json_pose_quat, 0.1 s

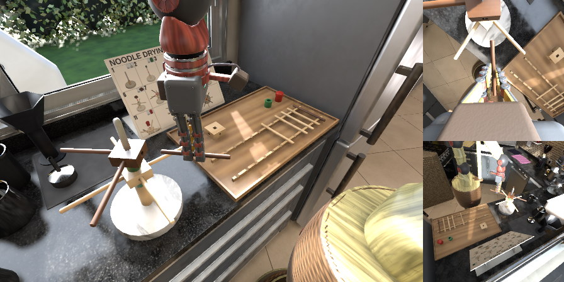R 398 248 224, 1 -1 -100, 73 -68 2, 9. Camera 115 404 536, 61 -43 -67, -58 -81 -1
{"arm": {"position": [0.398, 0.248, 0.224], "rotation": [0.008, 0.916, 0.400, 0.004], "gripper": 0.009}}

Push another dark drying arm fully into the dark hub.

{"arm": {"position": [0.403, 0.266, 0.225], "rotation": [0.003, 0.914, 0.406, 0.002], "gripper": 0.000}}
